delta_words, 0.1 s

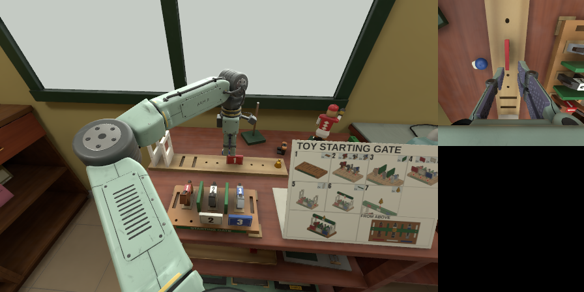R 40 424 519, 0 100 -1, -7 -1 -100, 26. Base. Camera 529, 0 62 78, 100 0 0

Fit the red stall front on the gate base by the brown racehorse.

R right 1 down 13 away 9 tipaway 1 B500500500
